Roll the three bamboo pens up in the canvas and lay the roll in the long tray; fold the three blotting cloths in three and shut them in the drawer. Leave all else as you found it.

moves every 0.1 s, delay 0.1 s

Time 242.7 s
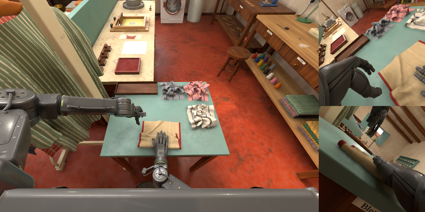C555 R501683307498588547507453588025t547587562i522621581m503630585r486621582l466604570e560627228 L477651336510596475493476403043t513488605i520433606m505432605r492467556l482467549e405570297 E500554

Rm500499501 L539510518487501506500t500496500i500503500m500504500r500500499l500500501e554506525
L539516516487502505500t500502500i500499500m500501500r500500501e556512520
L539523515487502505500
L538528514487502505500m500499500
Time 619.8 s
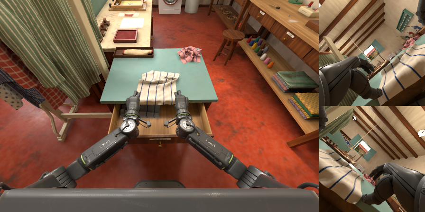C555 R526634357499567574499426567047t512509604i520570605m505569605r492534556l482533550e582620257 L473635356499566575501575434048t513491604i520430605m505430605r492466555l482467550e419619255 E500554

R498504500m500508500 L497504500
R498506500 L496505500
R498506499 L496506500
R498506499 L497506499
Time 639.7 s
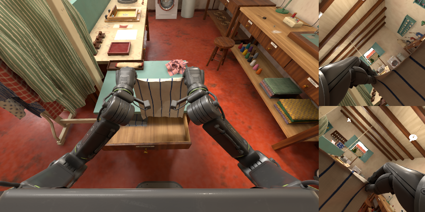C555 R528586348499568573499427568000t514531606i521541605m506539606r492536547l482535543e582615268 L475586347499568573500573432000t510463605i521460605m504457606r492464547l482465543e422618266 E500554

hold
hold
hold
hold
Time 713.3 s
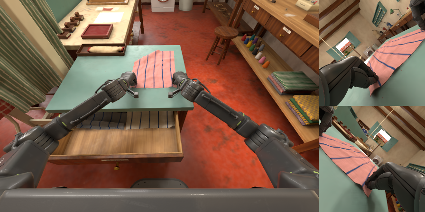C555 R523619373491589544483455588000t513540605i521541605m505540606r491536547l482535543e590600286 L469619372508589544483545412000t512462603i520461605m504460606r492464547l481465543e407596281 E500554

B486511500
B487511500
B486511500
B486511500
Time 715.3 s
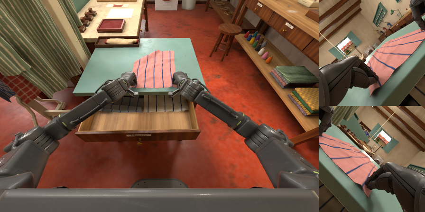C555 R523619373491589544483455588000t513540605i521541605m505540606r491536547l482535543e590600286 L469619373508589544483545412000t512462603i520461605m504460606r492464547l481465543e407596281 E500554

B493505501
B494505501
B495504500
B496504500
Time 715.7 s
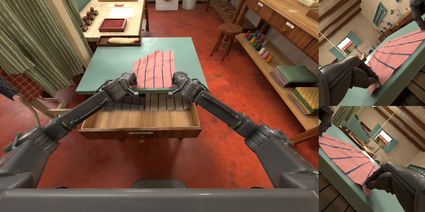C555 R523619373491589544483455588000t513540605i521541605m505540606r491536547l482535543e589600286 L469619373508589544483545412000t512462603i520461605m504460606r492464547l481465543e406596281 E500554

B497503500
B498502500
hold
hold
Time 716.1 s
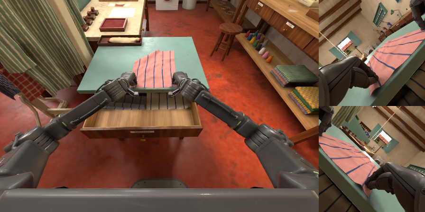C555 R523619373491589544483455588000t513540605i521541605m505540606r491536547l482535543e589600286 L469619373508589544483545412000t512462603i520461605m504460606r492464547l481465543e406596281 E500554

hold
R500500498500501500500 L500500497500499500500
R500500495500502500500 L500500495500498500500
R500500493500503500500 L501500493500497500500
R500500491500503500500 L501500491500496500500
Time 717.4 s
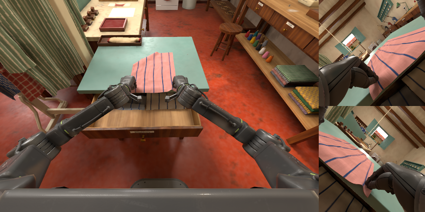C555 R523619365496589545492455589000t513540605i521541605m505540606r491536547l482535543e588604282 L469619365503589545493545411000t512462603i520461605m504460605r492464547l481465543e407600277 E500554

hold
hold
hold
hold
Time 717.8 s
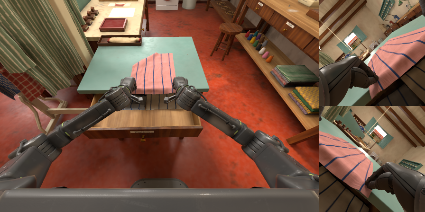C555 R523619364497589545494455589000t513540605i521541605m505540606r491536547l482535543e588605281 L469619363502589545495545411000t512462603i520461605m504460605r492464547l481465543e408601277 E500554

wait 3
R500497499e501496501 L500497499e500496500
R500490499e501489501 L500490499e500489500
R500480499e501480501 L500480499e500480501
R500471499e500474501 L500471499e500474501
R501466499e500471502 L500466499e500471502
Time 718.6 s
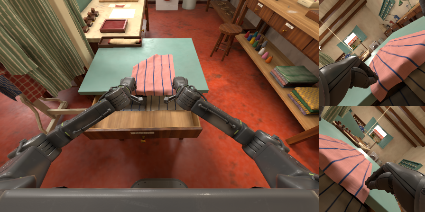C555 R523618364497589545494455589000t513540605i521541605m505540606r491536547l482535543e588605281 L469619363502589545495545411000t512462603i520461605m504461605r492464547l481465543e407602277 E500554

R501468499e500472501 L500468499e500472501
R500471499t500497500i498501500m501502499r500499502l501499502e500473501 L501471499t501498499i499500500m501500499r500500501l501501501e500473501
R500477499r500498504l501499504e499475499 L501477499r500501503l501501503e501475500
R500485499r500498505l501498505e499480499 L501484499t501496499r500501504l501501503e501480499
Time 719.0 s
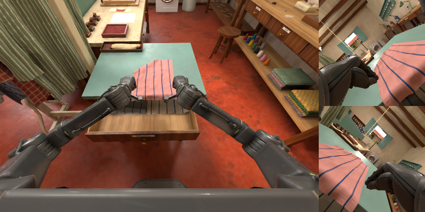C555 R523617364497589545494455589000t513539605i521541605m505540606r491536548l482535543e588604282 L469618363502589545495545411000t512462604i520461605m504461605r492464547l481465543e407600277 E500554

Rt500501499i499498499m500499499r500499505l500499504 L500493499t500498499r500501502
Rt500503499i499497499 Li500501499m500501499r500500501
Lt501500499m499500499r500500501l500500501
Rm500498499 Lt501499499
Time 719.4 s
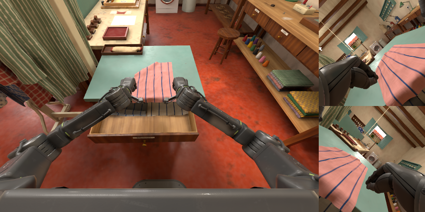C555 R523619364497589545494455589000t513538604i520543606m505542606r491534554l482533548e588604281 L469620363502589545495545411000t513463604i520459605m505460605r492465550l482466546e407601277 E500554

Lt501498499
Rt500501499i500498499m499499499
Lt501498499i500499500
hold
Rt501503498i499497499m500498499r500500499l501500499 Li501499500
Rt501503499m500499500 L500499499501500500500t500499499i501498500m500499500
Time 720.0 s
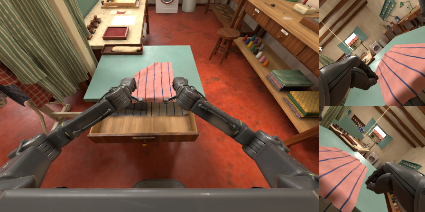C555 R523619364497589545494455589000t513537604i521543605m504542605r491534554l482533549e588604281 L469619363502589545495545411000t512464603i520460605m504459604r492465551l482466546e407601277 E500554

R500500498502500500500t500495501i501505501m500506501 L501500498502500500500t500507501i502491502m500492502r500501501
R500502496504500500500t500480502i501518502m501520502r500500501l500500501 L501502496504499499500t500520502i503479503m500479503r500501503l500500501
R500504493507501500500t500471501i500529501m500529501r500500502 L501504493507499499500t500528501i502472502m500472501r500501504l500500502
R500506492509501500500t500475499i499521499m500523499 L501505492509498500500t500523500i500474499m500477499
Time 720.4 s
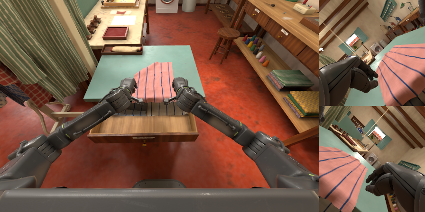C555 R523619363497588547494453588013t513527605i522553607m505553607r491534554l482533548e588605281 L469620363502588547496548412015t512475604i522450608m504446607r492466553l482466547e407602276 E500554

R499507491510502501500t500485499i498513498l500500501 L501506491510498500500i499484498
R499507491510502501500t499494500i499504499m500503499r500500501 L501507490510498500500i499492498l500500501
R499507491510502501500t499498500 L501507490510498500500i499498499m501499500l501501502
R499507491510501500500 L501507490510498500500
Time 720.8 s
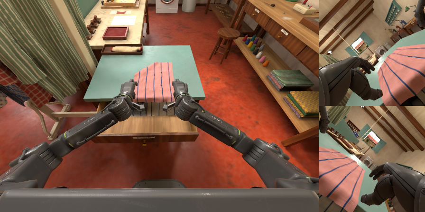C555 R522621361497582557496443582051t513508605i520571606m505571605r491534555l482533549e588608276 L470622360501582557498557418052t512493604i521429606m504428605r492466555l482466549e408605271 E500554

R499507491511501500500 L500507491510498499500
R499508491511501500500 L501507491510498499500t500499501m500501500
R500508491510501500500 L501507491511498499500
R500507491510501500500 L501506491510498500500
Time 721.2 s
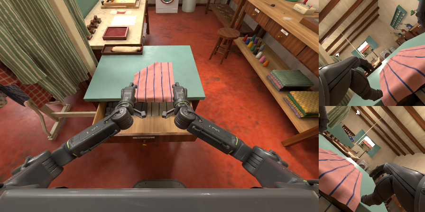C555 R522624358498574567497433574050t512508604i520571606m505570606r491534555l482533550e588612271 L470624358500575567500567425052t512493604i521429606m505429606r492466555l482467550e409609265 E500554

R500506492509501500500 L501505492509499500500
R499505493507501501500 L501504493507499500500
L501503495
hold
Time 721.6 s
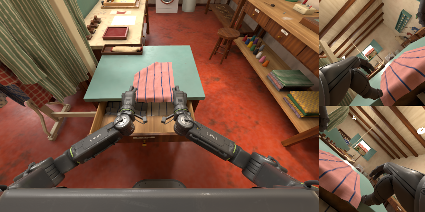C555 R522626356499568574498426568050t512508604i520571606m505570606r491534555l482533550e587615266 L470626356499568573501573432051t512492605i521429606m505429606r492466555l482467550e410612261 E500554

R500500499501500500500
hold
hold
hold
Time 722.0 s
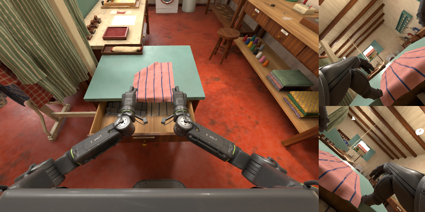C555 R522626356499567575499425566050t512508604i520571606m505570606r491534555l482533550e586615266 L470626355499567574501574433051t512492605i521429606m505429606r492466555l482467550e411613260 E500554

hold
R500499499
L499499500
hold
L499500500
L500500500
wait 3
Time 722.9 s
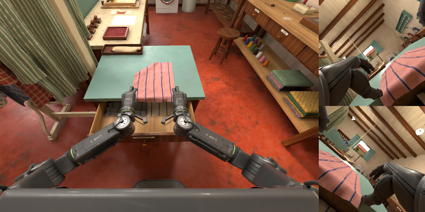C555 R522626356499567575499425567050t512508604i520571606m505570606r491534555l482533550e586615266 L470626356499567574501574433051t512492605i521429606m505429606r492466555l482467550e411613260 E500554

R500500499t500494500i500506500m501506500 L500500499t501506500i499494500m500494500
R500503499 L500503499
R500505499 L500505499
R500506499 L500506499i500499500
R500506499 L500506499t500501500
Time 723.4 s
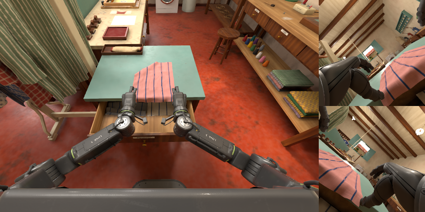C555 R522627356499567575499425567061t512502604i520577606m506576606r491534555l482533550e586615265 L470628356499567574501574433062t513498605i520423606m505424606r492466555l482467550e411613260 E500554

R500507500 L500506499
R500507500 L500507499
R500507499 L499507499
R500507499 L499507499e500499502
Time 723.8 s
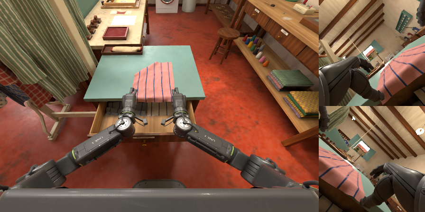C555 R522630356498566575499425566062t512502604i520577606m506576606r491534555l482533550e586616265 L470630356499567574501574433063t513498605i520423606m505423605r492466555l482467550e412614259 E500554

R500507499 L500506499
R500506500e499499503 L500506500
R500506500 L500506500500500501500
R500506500 L500506500
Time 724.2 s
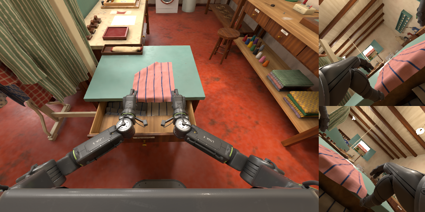C555 R522632356499567575499425567062t512502604i520577606m506576606r491534555l482533550e585616264 L470632356499567574501574433063t513498605i520423606m505423605r492466555l482467550e412614260 E500554

R500507499 L500506499
R500507499 L500506499
R500506500499501500500 L499506499
R500506500 L499506500
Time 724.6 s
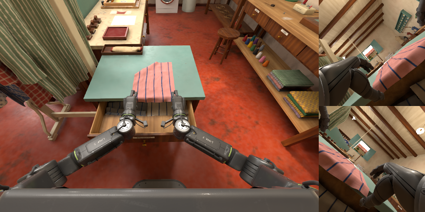C555 R522635356499566575499425566062t512502604i520577606m506576606r491534555l482533550e585616265 L470635356499567574501574433063t513498605i520423606m505423605r492466555l482467550e412614259 E500554

R500506501t500499500i500501500m500502500 L500506500t500501500i500499500m500499500
R500506501 L500506501
R500506502 L500506501
R500506502 L500506502
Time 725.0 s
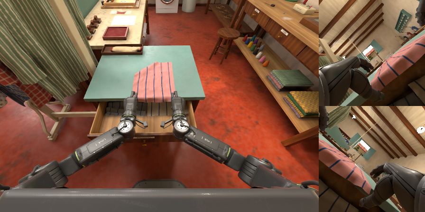C555 R522637357499567574499426567064t512501604i520577606m506577606r491534555l482533550e584617265 L470637356499567574501574433064t513499605i520423606m505423605r492466555l482467550e413615259 E500554

R500506503 L500506502
R500505503 L500505503
R500504504 L500504504
R500503504 L500503505
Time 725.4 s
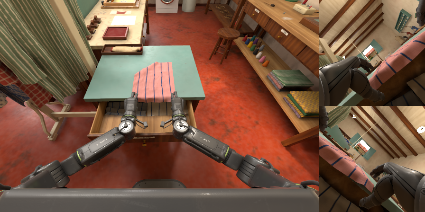C555 R522640358499567574499426567064t512501604i520577606m506578606r491534555l482533550e583617265 L469640357499567574501574433064t513499605i520423606m505423605r492466555l482467550e414615259 E500554

R500503505 L500503505
R500503505 L500503505
R500502505 L500502506
R500501506 L500501506
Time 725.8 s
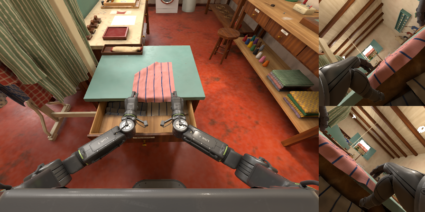C555 R521641360499567574499426567064t512501604i520577606m506578606r491534555l482533550e582617266 L469641359499567574501574433064t513499605i520423606m505423605r492466555l482467550e415615260 E500554

R501500506 L500500506
R500500507 L501500506
R500499506 L500500506
R500500506 L500499506
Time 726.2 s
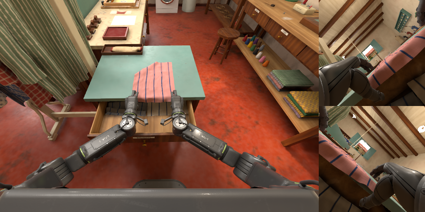C555 R522641363499567574499426567064t512501604i520577606m506578605r491534555l482533550e581617267 L469641362499567574501574433064t513499605i520423606m505423605r492466555l482467550e416615262 E500554

R500499506 L500499506
R500499506 L500499507
R500499506 L500499507
R500499506 L500499506
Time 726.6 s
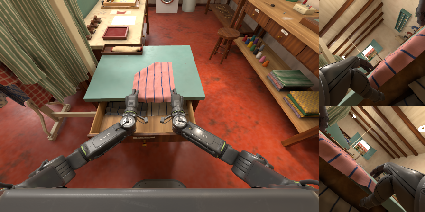C555 R522641365499567574499426567064t512501604i520577606m506578605r491534555l482533550e580617268 L469641364499567574501574433064t513499605i520423606m505423605r492466555l482467550e417615263 E500554

R500499506 L500499505
L500499503
hold
hold
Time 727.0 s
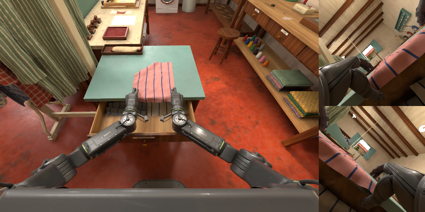C555 R521641367499567574499426567064t512501604i520577606m506578605r491534555l482533550e579616270 L469641366499567574501574433064t513499605i520423606m505423605r492466555l482467550e418615264 E500554

hold
R500498498t500504500i500499500m500497500 L501498498t500498500i500502500m500503500
R500497498t500505500i500497500m500495500 L501497498t500496500i500504500m500505500
R500496497501499500500t500505500 L500496497
R500495496t500505500i500495500m500495500 L500495496500499500500t500494500i500506500m500505500
R500494495t500505500i500491500m500495500 L500494495t500491500i500504500m500505500
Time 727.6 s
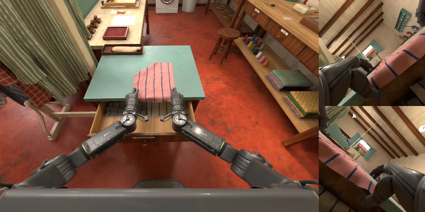C555 R521641367499567574499426567057t512505604i520575606m506574606r491534555l482533550e579616270 L469641366499567574501574433058t513496605i520426606m505427605r492466555l482467550e418615264 E500554

R500493495t500505500m500495500 L501493495t500496500i500504500m500505500
R500493496t500504500i500497500m500495500e505497502 L500493495t500497500i500504500m500505500
R500493496t500504500i500495500m500495500 L500493495t500497500i500507500m500505500
R500493496t500504500i500494500m500494500 L500494495i500505500m500505500e495497501
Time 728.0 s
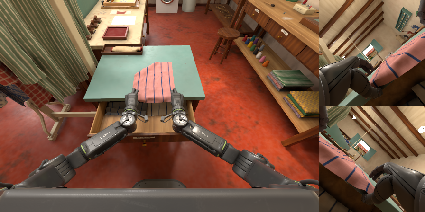C555 R521639365499567575499425567045t512510604i520567606m506568606r491534555l482533550e580616269 L469639364498567574501574433046t513490605i520431606m505432606r492466555l482467550e417615264 E500554

R501494495t500504500m500494500 L500494496t500496500i500505500m500505500
R500494495t500504500 L500493496t500496500i500504500
R500494495t500504500 L500493496t500496500
R500494496i500496499m500498499 L500494496t500499500
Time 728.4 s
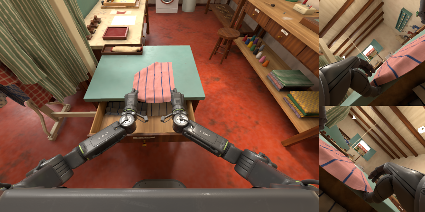C555 R521637364499567575499425567034t512515604i520562606m506561606r491534555l482533550e582615269 L469637363498567574501574433036t513486605i520438606m505438606r492466555l482467550e416614264 E500554

R500495497t501507499i499493499m499495499r500500498l501500499 L500495497t500495499i500503499m500504499r500500499l500500499
Rt500501500i500500499m499500500r501500500l500500501 Lt500497500i500501500m500501500r499500500l500501500
R501498499i500503500m500502500r500500501 Lr500500501l500501500
Rr500500501l500500501 Li500499500m500498500r500500501l500500501
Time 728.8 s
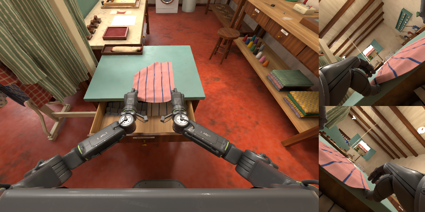C555 R521635363499567575499425567025t513520604i520557605m505558605r491534555l482533549e582615269 L469635362498567574501574433030t513483604i520440605m505441605r492466555l482467550e415614263 E500554

hold
hold
R500500498t500503500i500498500m500498500 L501500498t500496500i500503500m500503500
R499501497t500506500i500496500m500496500 L501501497t500494500i500504500m500505500
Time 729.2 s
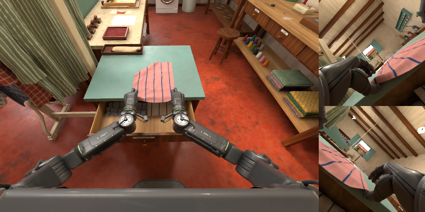C555 R522635363499567575499425567030t513518604i520561605m505561605r492534556l482533550e582615269 L469635362498567574501574433030t513482605i520440605m505439605r492466556l482467551e415614263 E500554

R499502496i500496500m500496500 L501501496500501500500i500504500
R499502496t500505500i500496500m500496500 L500501496t499495500i500505500m500505500
R500502496499500500500t500504500i500496500m500496500 L500502496t499495500i500504500m500505500
R500502496t500504500i500496500m500496500 L500502496t500495500i500505500m500505500
